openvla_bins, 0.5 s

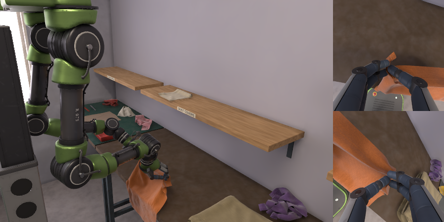R -13 310 1225, 53 61 59, 84 -49 -25, 0, tips 0 -6 143, 12 6 145, -12 6 145. L -137 249 1399, 45 70 56, 65 17 -74, 0, tips 0 7 143, 12 -7 145, -12 -7 145. Base. Camera 1607, 0 -94 -33

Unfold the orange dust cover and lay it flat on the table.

163 148 160 131 130 123 1 128 128 128 128 128 128 128 128 128 164 148 160 133 131 120 0 128 128 128 128 128 128 128 128 128 128 128 128
